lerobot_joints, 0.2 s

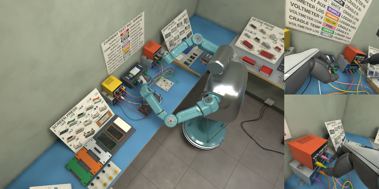R joints 130 -1 -113 73 -98 107 -6, 633 -93 179, 55 -8 -83, -15 -99 0, 11, tips 15 28 125, 15 65 125, 7 44 74. L joints 75 43 -45 83 -75 53 -149, 643 139 169, -17 -87 -47, -98 20 0, 11, tips 15 -28 125, 15 -66 125, 6 -43 74. Torso joints 169. Base. Camera 248 1055 1474, 24 -48 -85, -90 -44 -1
{"right_j1.pos": 129.7, "right_j2.pos": -0.6, "right_j3.pos": -112.9, "right_j4.pos": 73.4, "right_j5.pos": -97.5, "right_j6.pos": 107.2, "right_j7.pos": -6.1, "right_grip.pos": 12, "right_thumb_x.pos": 15.0, "right_thumb_y.pos": 28.2, "right_thumb_z.pos": 124.7, "right_index_x.pos": 15.4, "right_index_y.pos": 65.2, "right_index_z.pos": 125.3, "right_middle_x.pos": 6.7, "right_middle_y.pos": 43.5, "right_middle_z.pos": 73.8, "left_j1.pos": 75.3, "left_j2.pos": 43.2, "left_j3.pos": -44.6, "left_j4.pos": 83.0, "left_j5.pos": -74.9, "left_j6.pos": 53.1, "left_j7.pos": -149.5, "left_grip.pos": 12, "left_thumb_x.pos": 14.8, "left_thumb_y.pos": -28.0, "left_thumb_z.pos": 124.7, "left_index_x.pos": 15.4, "left_index_y.pos": -65.7, "left_index_z.pos": 125.4, "left_middle_x.pos": 6.1, "left_middle_y.pos": -43.1, "left_middle_z.pos": 74.1, "t1.pos": 169.2, "forward.pos": 0.0, "left.pos": 0.0, "turn_left.pos": 0.0}

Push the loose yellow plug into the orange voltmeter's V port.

{"right_j1.pos": 126.0, "right_j2.pos": -2.0, "right_j3.pos": -112.7, "right_j4.pos": 68.0, "right_j5.pos": -101.9, "right_j6.pos": 108.5, "right_j7.pos": -4.0, "right_grip.pos": 11, "right_thumb_x.pos": 15.1, "right_thumb_y.pos": 27.8, "right_thumb_z.pos": 123.9, "right_index_x.pos": 15.8, "right_index_y.pos": 65.6, "right_index_z.pos": 125.0, "right_middle_x.pos": 6.6, "right_middle_y.pos": 43.5, "right_middle_z.pos": 73.4, "left_j1.pos": 75.0, "left_j2.pos": 43.0, "left_j3.pos": -44.6, "left_j4.pos": 82.7, "left_j5.pos": -74.8, "left_j6.pos": 53.0, "left_j7.pos": -149.9, "left_grip.pos": 12, "left_thumb_x.pos": 14.2, "left_thumb_y.pos": -28.2, "left_thumb_z.pos": 123.9, "left_index_x.pos": 15.5, "left_index_y.pos": -64.9, "left_index_z.pos": 125.3, "left_middle_x.pos": 6.0, "left_middle_y.pos": -43.2, "left_middle_z.pos": 74.3, "t1.pos": 171.5, "forward.pos": 0.0, "left.pos": 0.2, "turn_left.pos": 0.0}
